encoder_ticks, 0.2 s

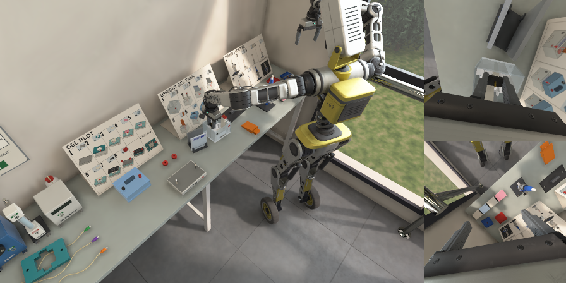R joints 126 24 -96 92 -57 98 -112, 398 -68 436, 0 0 -100, 0 100 0, 110. L joints 48 105 -81 100 96 -57 -74, 249 557 110, 0 0 -100, 93 37 0, 30. Torso joints 477. Base. Camera -739 905 1163, 62 -22 -75, -34 -94 0
3487,2322,950,3094,1405,3158,776,110,2594,3244,1131,3190,3136,1395,1205,30,477,0,0,2048

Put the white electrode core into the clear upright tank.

3487,2322,950,3093,1405,3159,776,110,2593,3244,1130,3192,3134,1397,1207,44,477,0,0,2048
